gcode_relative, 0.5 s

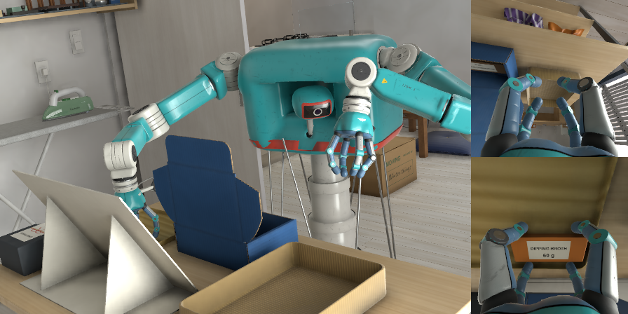R 575 -263 26, -1 0 -100, 82 57 -1, 88, tips 0 -51 123, 51 0 123, 0 51 123, -51 0 123. L 423 268 188, 43 0 -90, -64 71 -31, 38, tips 0 25 123, 26 0 123, 0 -26 123, -26 0 123. Base. Camera 1584 817 584, -78 -57 -26, -56 82 -12

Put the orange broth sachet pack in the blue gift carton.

T1 G91 G1 X-1.0 Y0.4 Z-5.9 A0.0 B0.0 C0.0 S88.3
T2 G91 G1 X0.0 Y0.0 Z0.0 A0.0 B0.0 C0.0 S37.9
